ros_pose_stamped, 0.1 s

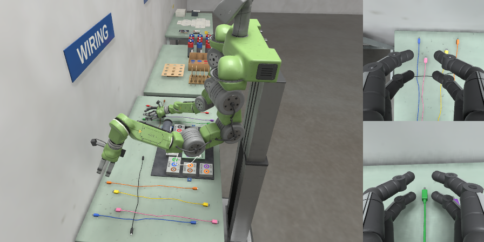R 567 -455 852, 95 -2 -31, -2 -100 0, 25, tips 18 -20 146, 18 21 147, -18 20 147, -18 -21 147. L 566 335 1123, 41 0 -91, 0 -100 -1, 29, tips 18 23 147, 18 -23 147, -18 -23 147, -18 23 147. Base. Camera 184 1064 1925, 7 -80 -59, -100 -8 0
right_pose: {position: {x: 0.5667, y: -0.4549, z: 0.8523}, orientation: {x: 0.809, y: -0.006, z: 0.587, w: 0.006}}
right_gripper: {position: 0.0249}
right_thumb: {thumb_x: 0.0184, thumb_y: -0.0203, thumb_z: 0.1464}
right_index: {index_x: 0.0184, index_y: 0.0205, index_z: 0.1468}
right_middle: {middle_x: -0.0184, middle_y: 0.0204, middle_z: 0.1469}
right_ring: {ring_x: -0.0184, ring_y: -0.0208, ring_z: 0.1468}
left_pose: {position: {x: 0.5662, y: 0.3354, z: 1.1232}, orientation: {x: -0.978, y: 0.001, z: -0.209, w: 0.002}}
left_gripper: {position: 0.0295}
left_thumb: {thumb_x: 0.0184, thumb_y: 0.0228, thumb_z: 0.1468}
left_index: {index_x: 0.0184, index_y: -0.0227, index_z: 0.1468}
left_middle: {middle_x: -0.0184, middle_y: -0.0227, middle_z: 0.1466}
left_ring: {ring_x: -0.0184, ring_y: 0.0228, ring_z: 0.1468}
base: {forward: 0.0000, left: 0.0000, turn_left: 0.000}

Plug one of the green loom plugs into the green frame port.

right_pose: {position: {x: 0.5709, y: -0.4558, z: 0.8341}, orientation: {x: 0.809, y: -0.009, z: 0.587, w: 0.009}}
right_gripper: {position: 0.0168}
right_thumb: {thumb_x: 0.0184, thumb_y: -0.0165, thumb_z: 0.1459}
right_index: {index_x: 0.0184, index_y: 0.0151, index_z: 0.1458}
right_middle: {middle_x: -0.0184, middle_y: 0.0145, middle_z: 0.1459}
right_ring: {ring_x: -0.0184, ring_y: -0.0154, ring_z: 0.1458}
left_pose: {position: {x: 0.5667, y: 0.3349, z: 1.1230}, orientation: {x: -0.978, y: 0.001, z: -0.209, w: 0.002}}
left_thumb: {thumb_x: 0.0184, thumb_y: 0.0225, thumb_z: 0.1468}
left_index: {index_x: 0.0184, index_y: -0.0225, index_z: 0.1467}
left_middle: {middle_x: -0.0184, middle_y: -0.0228, middle_z: 0.1466}
left_ring: {ring_x: -0.0184, ring_y: 0.0227, ring_z: 0.1468}
base: {forward: 0.0001, left: 0.0002, turn_left: 0.000}
